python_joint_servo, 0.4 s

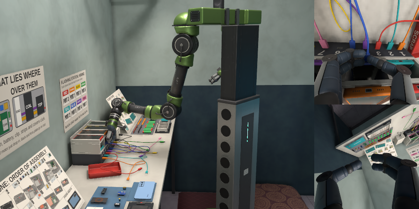R joints 56 3 131 27 -95 -136, 420 -454 331, 57 46 -68, -40 88 26, 19, tips 0 -19 130, 12 17 131, -12 18 130. L joints 23 8 89 -47 -97 -76, 456 490 85, 10 20 -97, -64 77 9, 3, tips 0 10 129, 12 -11 131, -12 -11 131. Torso joints 715. Base. Camera -1059 1514 735, 71 -67 -23, -69 -72 -3
right.servo_j([0.980, 0.057, 2.293, 0.478, -1.655, -2.371])
right.gripper.move(0.019)
right.move_thumb(0.000, -0.019, 0.130)
right.move_index(0.012, 0.017, 0.131)
right.move_middle(-0.012, 0.018, 0.130)
left.servo_j([0.405, 0.135, 1.550, -0.820, -1.699, -1.318])
left.gripper.move(0.003)
left.move_thumb(0.000, 0.010, 0.129)
left.move_index(0.012, -0.011, 0.131)
left.move_middle(-0.012, -0.011, 0.131)
torso.move(0.715)
base.move(0.000, 0.000, 0.000)

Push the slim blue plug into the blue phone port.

right.servo_j([0.979, 0.057, 2.292, 0.477, -1.655, -2.370])
right.move_index(0.012, 0.018, 0.131)
left.servo_j([0.405, 0.143, 1.543, -0.820, -1.703, -1.313])
left.gripper.move(0.015)
left.move_thumb(0.000, 0.016, 0.129)
left.move_index(0.012, -0.017, 0.131)
left.move_middle(-0.012, -0.018, 0.131)
